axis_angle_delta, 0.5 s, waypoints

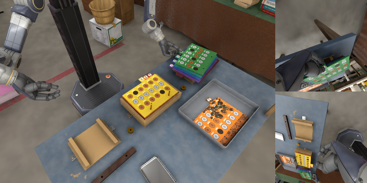R 536 -352 213, 49 85 -20, -10 -18 -98, 19, tips 15 30 124, 24 64 125, 6 64 125, -10 40 66, -22 40 59. L 602 351 60, 92 39 -5, 5 2 100, 2, tips 15 -41 125, 24 -58 126, 6 -59 125, -10 -40 66, -21 -39 59. Base. Camera 1064 -380 727, -47 40 -79, 66 75 -2

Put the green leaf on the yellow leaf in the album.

right position: 0.0 0.0 0.0; gripper: 1.9; thumb: 0.0 0.0 0.0; index: 0.0 0.1 0.0; middle: 0.0 0.0 -0.1; ring: 0.0 0.0 0.0; little: 0.0 0.0 0.0
left position: 0.0 0.0 2.1; rotation: 0.16 -0.99 0.00 11.0; gripper: 0.0; thumb: 0.8 -4.4 -3.1; index: -0.6 2.8 -1.4; middle: -0.2 2.4 -1.3; ring: 0.0 0.0 -0.5; little: 0.1 -0.1 -0.4
base: 0.0 0.0 0.0
